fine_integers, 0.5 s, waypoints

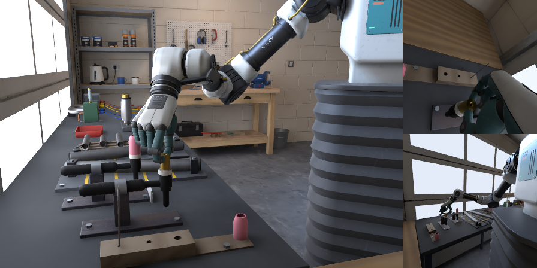R 471 -418 129, -1 1 -100, 99 15 -1, 6, tips 17 31 106, 18 61 108, 7 44 65, -10 40 58, -22 41 52. Base. Camera 1029 -102 320, -90 -38 -20, -38 92 0
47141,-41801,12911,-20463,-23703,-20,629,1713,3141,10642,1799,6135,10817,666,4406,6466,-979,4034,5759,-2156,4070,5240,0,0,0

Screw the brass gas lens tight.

46810,-41609,12870,-29552,-10503,-21,0,1920,4048,10133,2051,4990,10254,666,4506,6266,-973,4206,5584,-2183,4155,5059,-7,10,-1
